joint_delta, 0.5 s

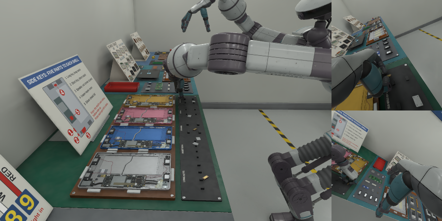R joints 141 75 -65 111 86 -95 35, 649 -418 359, 0 0 -100, 100 0 0, 119, tips 21 -14 152, 30 130 154, 6 130 155. L joints 135 13 -109 84 125 -41 -23, 723 -226 2, -17 -4 -98, -16 99 -1, 2, tips 24 -42 134, 27 -75 135, 8 -54 93. Torso joints 273. Base. Camera 693 970 444, 9 -91 -41, -100 -10 -1

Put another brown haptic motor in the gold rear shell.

L496500499502495505501498t500498500i500502500m500500499 B500500500
